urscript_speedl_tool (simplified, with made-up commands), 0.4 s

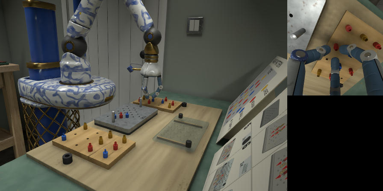R 34 233 804, -1 100 0, 49 0 87, 20, tips 0 -18 146, 16 9 147, -16 9 147. Base. Camera 301, 1 28 96, 100 -3 0

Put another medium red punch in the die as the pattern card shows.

speedl(in_tool([0.002, 0.004, 0.029, 0.00, 0.00, 0.00]), a=5)
rq_move(224)
set_thumb([0.000, 0.005, 0.000])
set_index([-0.007, -0.007, 0.000])
set_middle([0.005, -0.001, 0.000])
set_base([0.000, 0.000, 0.000])
